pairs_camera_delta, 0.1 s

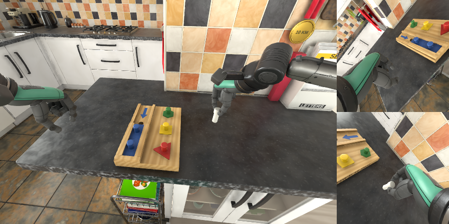R 168 -8 478, 0 77 64, -22 -62 75, 7, tips 15 32 124, 16 63 125, 6 45 63, -10 42 56, -22 42 51. L -290 31 394, -1 76 65, -40 59 -70, 16, tips 15 -25 125, 15 -68 125, 7 -43 74, -10 -40 66, -21 -39 59. Base. Camera 414, 1 -77 -64

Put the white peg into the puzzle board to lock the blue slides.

R: position x=-58 y=-5 z=+0 rotation rx=+0.0 ry=-1.5 rz=-0.6 grip=-7 thumb thumb_x=+2 thumb_y=+15 thumb_z=-5 index index_x=+1 index_y=-15 index_z=-5 middle middle_x=+0 middle_y=+0 middle_z=+0 ring ring_x=+0 ring_y=+0 ring_z=+0 little little_x=+0 little_y=+0 little_z=+0 | L: position x=+0 y=+0 z=+0 grip=-1 thumb thumb_x=+0 thumb_y=+0 thumb_z=+0 index index_x=+0 index_y=+1 index_z=+0 middle middle_x=+0 middle_y=+0 middle_z=-1 ring ring_x=+0 ring_y=+0 ring_z=+0 little little_x=+0 little_y=+0 little_z=+0 | base forward=+0 left=+0 turn_left=+0.0
